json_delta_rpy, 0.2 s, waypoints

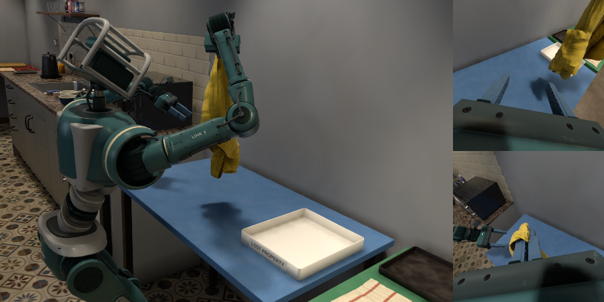R 447 -87 1393, 62 61 -49, 71 -70 1, 3. L 440 151 1136, 56 -65 -51, -76 -65 0, 70. Base. Camera -413 -1198 1507, 59 74 -31, 79 -61 5

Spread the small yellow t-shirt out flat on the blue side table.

{"right": {"position": {"x": 0.0, "y": 0.0, "z": 0.1}, "grip": 0.04}}
